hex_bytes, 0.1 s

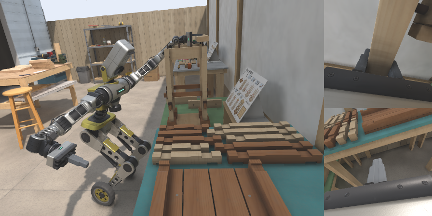R -328 449 674, 90 37 -22, -23 -2 -97, 0. L 316 90 1827, 100 0 -10, 0 100 0, 38. Base. Camera 855, -3 35 94, 100 8 0

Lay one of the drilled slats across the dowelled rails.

800800800800800800FFF7F9828800800800800BFA800800800
